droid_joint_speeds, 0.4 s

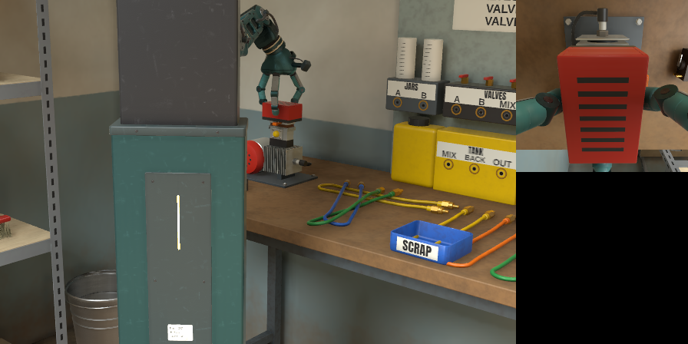R joints 13 30 74 -33 -81 -126, 559 -175 194, 0 0 -100, -35 94 0, 61, tips 0 -39 151, 35 20 152, -32 18 151. Torso joints 818. Base. Camera -1410 -169 505, 97 2 -24, 3 -100 1

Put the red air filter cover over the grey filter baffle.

[0.00, 0.02, -0.04, 0.00, 0.02, 0.01, 0.56, 0.000, -0.048, 0.014, 0.059, 0.038, 0.022, -0.056, 0.033, 0.020, 0.000, 0.000, 0.000, 0.000]
